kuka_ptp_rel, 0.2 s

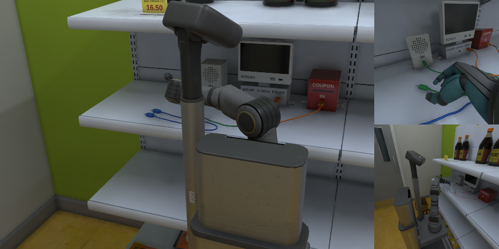R joints -61 4 3 95 -60 63 146, 401 360 47, 54 54 -64, 71 -70 0, 14, tips 12 21 104, 13 57 105, 6 37 62. Torso joints 299. Base. Camera -855 -177 593, 83 37 -42, 39 -92 -4

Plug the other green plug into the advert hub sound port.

PTP_REL {A1 0.69, A2 1.46, A3 -0.53, A4 -1.04, A5 -0.07, A6 -1.25, A7 -0.29}
GRIP(14.0)
